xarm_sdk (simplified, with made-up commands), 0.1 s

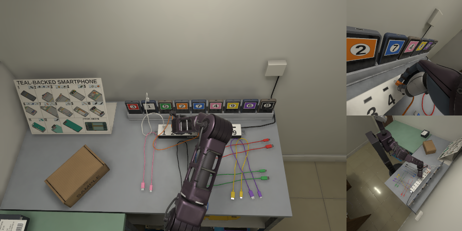R 158 -641 78, 15 -15 -98, -72 -69 0, 2, tips 13 32 104, 20 47 105, 5 47 105, -8 35 47, -18 35 43. Base. Camera -23 -24 1240, 22 -48 -85, -95 -29 -8
arm.set_servo_cartesian([157.8, -641.2, 78.1, -179.9, -12.2, -46.0])
arm.set_gripper_position(24)
arm.move_thumb(12.5, 32.2, 104.1)
arm.move_index(20.0, 46.7, 105.3)
arm.move_middle(4.6, 47.3, 104.5)
arm.move_ring(-8.0, 35.4, 47.4)
arm.move_little(-18.3, 34.9, 42.8)
base.move(0.0, 0.0, 0.0)

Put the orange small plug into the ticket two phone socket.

arm.set_servo_cartesian([157.8, -640.5, 80.0, -179.9, -12.2, -46.0])
arm.set_gripper_position(0)
arm.move_thumb(14.5, 45.5, 99.0)
arm.move_index(18.3, 38.7, 102.3)
arm.move_middle(4.4, 41.2, 101.5)
arm.move_ring(-8.1, 34.9, 47.9)
arm.move_little(-17.8, 34.4, 43.2)
base.move(-0.1, 0.0, 0.0)
